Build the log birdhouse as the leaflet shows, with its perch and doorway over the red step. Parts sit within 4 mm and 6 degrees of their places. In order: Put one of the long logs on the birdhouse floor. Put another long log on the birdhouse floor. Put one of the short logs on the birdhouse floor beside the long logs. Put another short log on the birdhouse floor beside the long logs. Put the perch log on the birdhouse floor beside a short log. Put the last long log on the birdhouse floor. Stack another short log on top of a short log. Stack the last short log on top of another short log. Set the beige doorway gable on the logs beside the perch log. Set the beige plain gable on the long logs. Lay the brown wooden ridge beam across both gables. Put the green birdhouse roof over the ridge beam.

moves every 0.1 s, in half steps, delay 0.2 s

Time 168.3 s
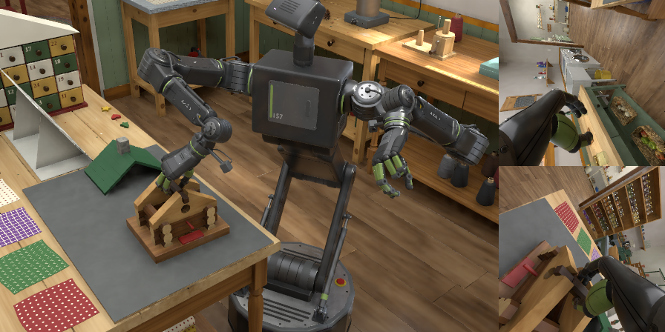C533 R449722567477591533416498446032t514522624i524569626m506570626r490543556l478541551e435654621 L591685514541571443581500559035t515478624i524428626m506428625r490460566l479461559e651691571

R498488502r500500506l501499506
R498472502m500499500l501499504e505482505
R492458501500498500500l501500504e504474511
R482450497504492503500r500500502l500500502
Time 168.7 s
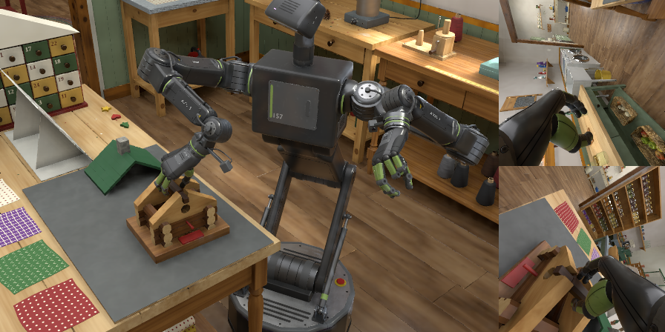C533 R449721567477591533416498446036t515521624i524572626m506573626r490540563l478539557e435652622 L591685514541571443581500559035t515478624i524428626m506428625r490460566l479461559e651691571

R467452492507486505500
R451462487509480506500
R440474485511474508500
R432484482510470510500
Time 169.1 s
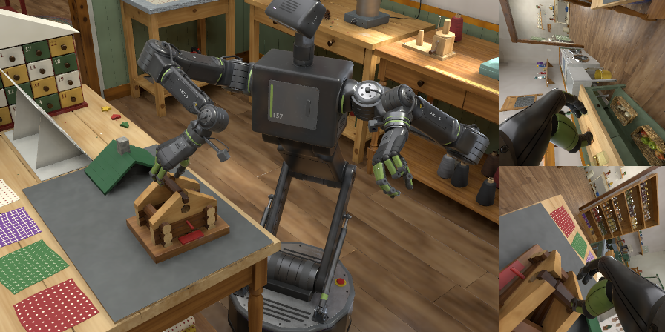C533 R444711565472589535420498440036t515521624i524572626m506572626r490540566l479539560e434648626 L591685514541571443581500559035t515478624i524428626m506428625r490460566l479461559e651691572

R426490481512468512500
R424494481512468514500
R426498481510468514500e486504520
R428502481510468514500
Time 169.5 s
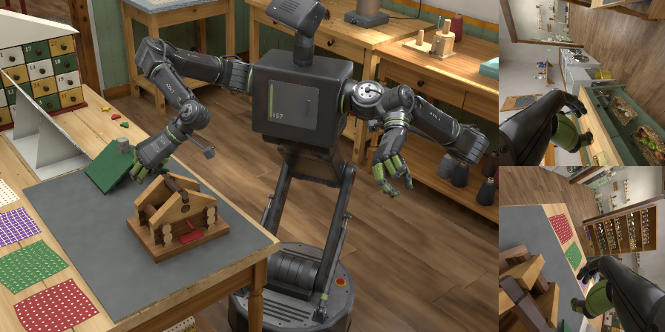C533 R428707560457583535436499423036t515521624i524572626m506572626r490540566l479539560e430649630 L591685514541571443581500559035t515478624i524428626m506428625r490460566l479461559e651691572

R434502482508470514500
R438504485506472513500e476526520
R443504488506474513500e476530518
R447504489504478513500
